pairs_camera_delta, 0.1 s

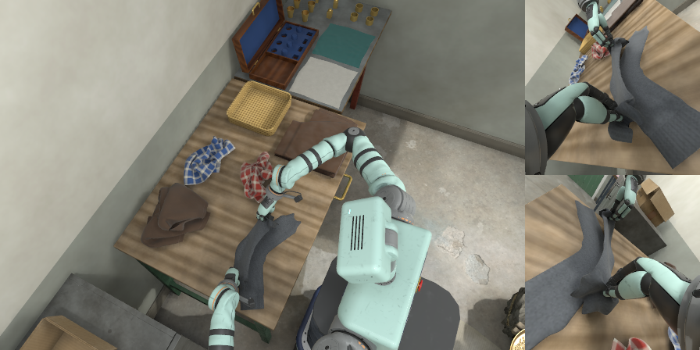R 15 156 1397, 5 50 87, -77 57 -28, 0, tips 13 37 105, 16 48 105, 4 44 106. L -91 365 1282, 5 50 86, 2 86 -50, 0, tips 15 -36 105, 18 -49 106, 5 -44 106. Base. Camera 2148, -5 -50 -86

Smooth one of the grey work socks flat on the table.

R: position x=+12 y=+2 z=+4 rotation rx=-0.1 ry=+0.1 rz=-0.1 grip=+1 thumb thumb_x=+4 thumb_y=+35 thumb_z=-20 index index_x=+0 index_y=-19 index_z=-9 middle middle_x=+0 middle_y=-13 middle_z=-8 | L: position x=+7 y=+10 z=-2 rotation rx=-0.1 ry=+0.1 rz=+0.0 thumb thumb_x=+3 thumb_y=-35 thumb_z=-21 index index_x=-2 index_y=+23 index_z=-12 middle middle_x=-1 middle_y=+14 middle_z=-8 | base forward=+0 left=+0 turn_left=+0.0
